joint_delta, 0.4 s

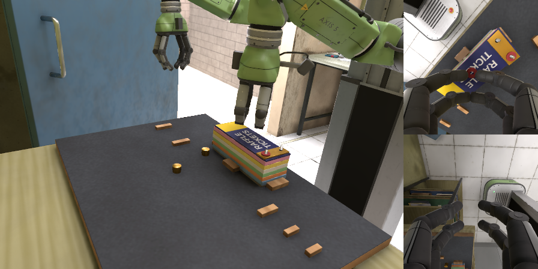R joints 32 -17 72 59 115 162 -105, 421 -380 1016, 0 14 -99, -100 -5 0, 23, tips 18 -20 147, 18 20 147, -18 20 147, -18 -20 147. L joints -20 -11 60 67 117 152 -1, 466 52 1002, 1 -1 -100, 73 68 0, 9, tips 18 13 131, 18 -12 131, -18 -6 130, -18 6 130. Torso joints 820. Base. Camera 838 465 1235, -48 -76 -43, -86 51 6

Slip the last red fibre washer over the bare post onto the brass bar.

R500501499500500499501499t500500500i500500500m500500500r500500500 L571432551501519471327491t500495498i500507497m500503498r500497498 B500500500
